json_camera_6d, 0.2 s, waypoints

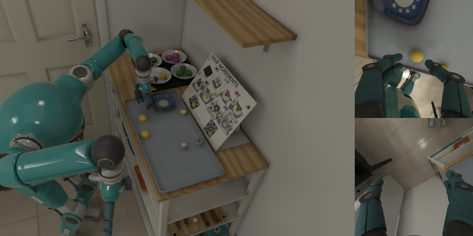R -164 240 786, -7 72 69, 15 -68 72, 126, tips 0 -75 146, 12 74 147, -12 74 147. L -163 -71 1421, -6 72 70, 60 58 -55, 47, tips 0 32 146, 12 -31 147, -12 -32 147. Base. Camera 1039, 7 -72 -69
{"right": {"position": [-0.164, 0.240, 0.786], "rotation": [-0.986, -0.152, 0.064, 0.151, -0.681, 0.716], "gripper": 0.126, "thumb": [0.000, -0.075, 0.146], "index": [0.012, 0.074, 0.147], "middle": [-0.012, 0.074, 0.147]}, "left": {"position": [-0.163, -0.071, 1.421], "rotation": [0.797, -0.383, 0.468, 0.601, 0.584, -0.545], "gripper": 0.047, "thumb": [0.000, 0.032, 0.146], "index": [0.012, -0.031, 0.147], "middle": [-0.012, -0.032, 0.147]}, "base": [0.000, 0.000, 0.000]}

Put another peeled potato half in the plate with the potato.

{"right": {"position": [-0.164, 0.239, 0.786], "rotation": [-0.986, -0.151, 0.064, 0.151, -0.682, 0.716], "gripper": 0.126, "thumb": [0.000, -0.075, 0.146], "index": [0.012, 0.074, 0.147], "middle": [-0.012, 0.074, 0.147]}, "left": {"position": [-0.168, -0.046, 1.419], "rotation": [0.764, -0.411, 0.498, 0.642, 0.558, -0.525], "gripper": 0.046, "thumb": [0.000, 0.033, 0.146], "index": [0.012, -0.031, 0.147], "middle": [-0.012, -0.032, 0.147]}, "base": [0.000, 0.000, 0.000]}
